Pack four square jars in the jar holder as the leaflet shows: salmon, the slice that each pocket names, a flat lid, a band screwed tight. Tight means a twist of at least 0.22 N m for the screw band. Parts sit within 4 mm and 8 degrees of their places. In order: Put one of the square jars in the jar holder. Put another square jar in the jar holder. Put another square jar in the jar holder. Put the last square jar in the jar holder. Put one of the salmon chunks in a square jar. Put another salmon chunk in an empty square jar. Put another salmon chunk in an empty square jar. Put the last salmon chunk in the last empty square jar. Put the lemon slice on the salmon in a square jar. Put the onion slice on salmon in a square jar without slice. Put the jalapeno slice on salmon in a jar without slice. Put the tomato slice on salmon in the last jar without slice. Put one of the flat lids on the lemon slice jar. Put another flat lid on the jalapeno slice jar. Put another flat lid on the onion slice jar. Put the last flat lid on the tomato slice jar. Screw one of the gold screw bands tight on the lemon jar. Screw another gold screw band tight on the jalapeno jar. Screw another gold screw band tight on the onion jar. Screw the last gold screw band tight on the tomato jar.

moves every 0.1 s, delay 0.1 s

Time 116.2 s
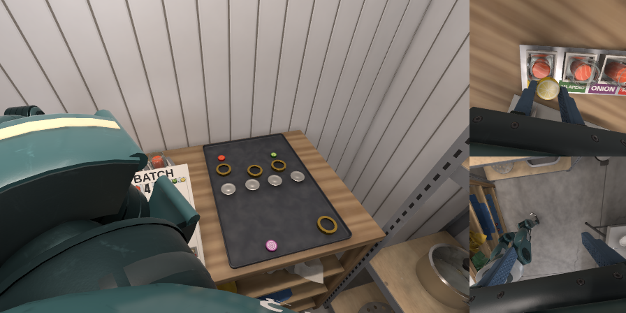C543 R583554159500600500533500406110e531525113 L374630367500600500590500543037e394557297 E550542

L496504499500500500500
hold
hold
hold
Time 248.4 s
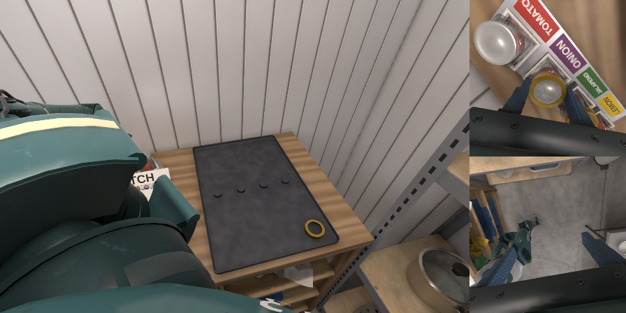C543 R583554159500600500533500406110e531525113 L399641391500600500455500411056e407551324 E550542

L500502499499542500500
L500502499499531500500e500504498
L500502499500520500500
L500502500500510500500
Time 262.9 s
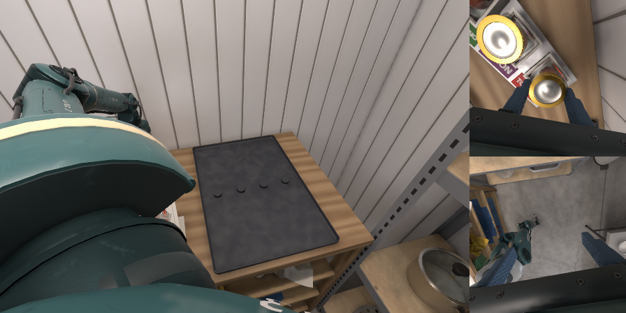C543 R583554159500600500533500406110e531525113 L418640404500600500529500596056e423546340 E550542

L501502501500555500500
L501502501500554500500
L501502501500554500500
L502502501500554500500
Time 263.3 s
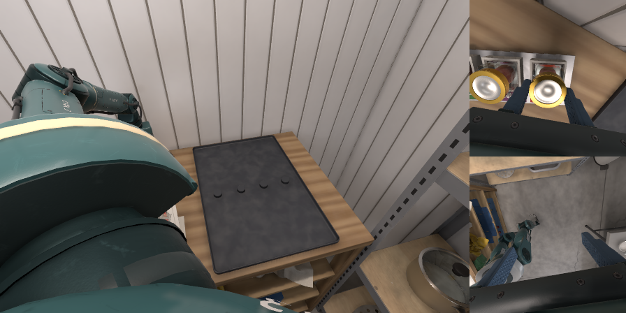C543 R583554159500600500533500406110e531525113 L418640404500600500594500534056e423546340 E550542

L502502501499555500500
L502502501499555500500
L502502501500554499500
L502502501500554499500
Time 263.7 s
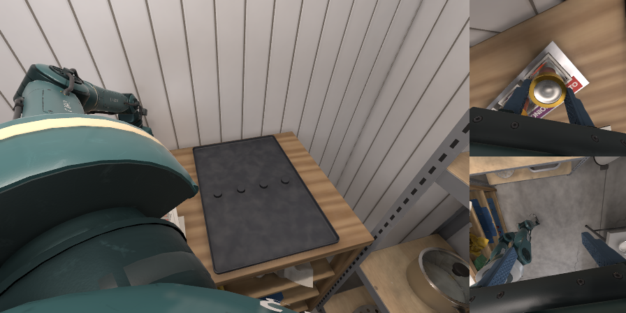C543 R583554159500600500533500406110e531525113 L418641405500600500589500454056e423547340 E550542

L502502501500554500500
L502502500500554500500
L502502500499555499500
L501502500499555500500
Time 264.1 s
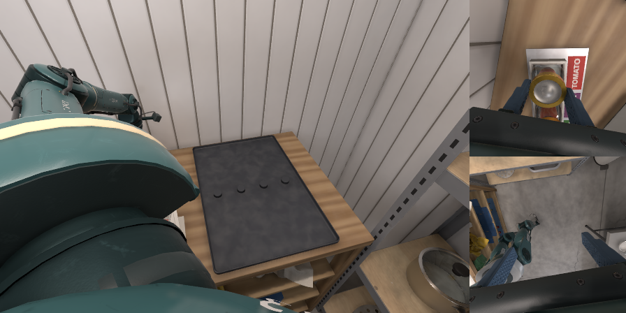C543 R583554159500600500533500406110e531525113 L418641404500600500526500404056e423547340 E550542

L501502500500554500500
L501502500499554500500
L501502500499554500500
L501502500499555500500
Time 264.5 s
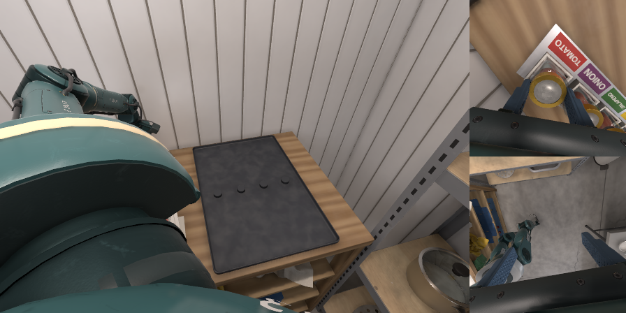C543 R583554159500600500533500406110e531525113 L418641404500600500447500415056e423547340 E550542

L501502500499552500500
L501501500500541500500
L501501500500528500500
L500501500500515500500
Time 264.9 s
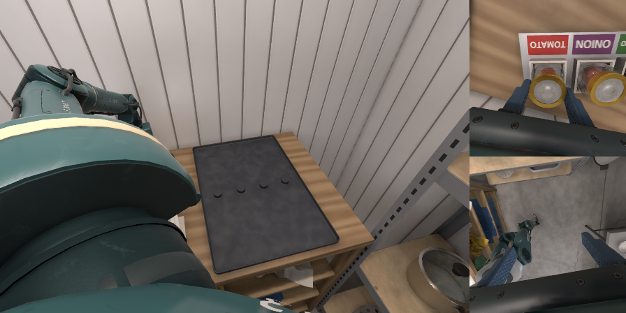C543 R583554159500600500533500406110e531525113 L418641404500600500405500468056e423547340 E550542

hold
hold
L501501500500500500514
L501501500500500500513
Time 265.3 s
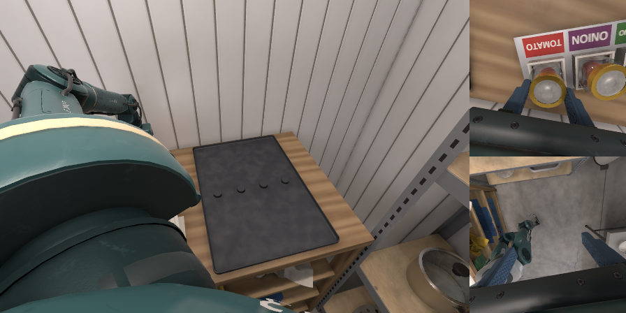C543 R583554159500600500533500406110e531525113 L418641404500600500403500476056e423547340 E550542

hold
hold
L499500500500499500500
L499500500500492500500
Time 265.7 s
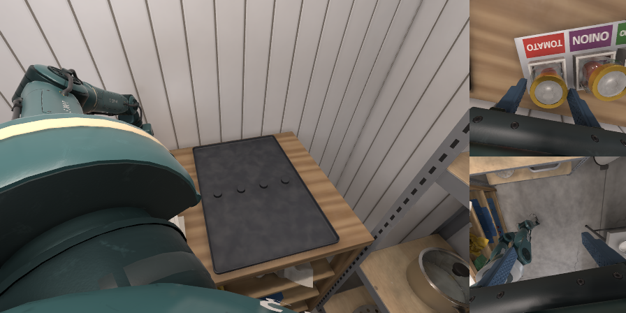C543 R583553159500600500533500406110e531525113 L419641404501600500403501476069e423547340 E550542

L500500500500482500500
L500500500500469500500
L500500500500458500500
L500499500500454500500
